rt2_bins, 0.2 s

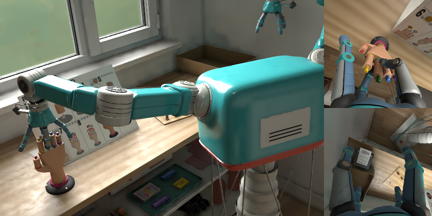R 437 -324 328, 0 0 -100, 0 100 0, 126, tips 0 -73 123, 72 0 123, 0 72 123, -72 0 123. L 141 730 184, 2 2 -100, 99 12 3, 12, tips 0 12 123, 81 0 120, 0 -13 122, -76 0 122. Base. Camera -936 692 797, 84 -28 -46, -35 -93 -7

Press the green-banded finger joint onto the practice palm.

0 128 128 128 128 128 128 0 128 128 128 128 128 128 128 128 128 128 128 128 129 128 124 128 128 128 255 128 126 127 128 128 128 128 128 128 128 128 128 128 128 128
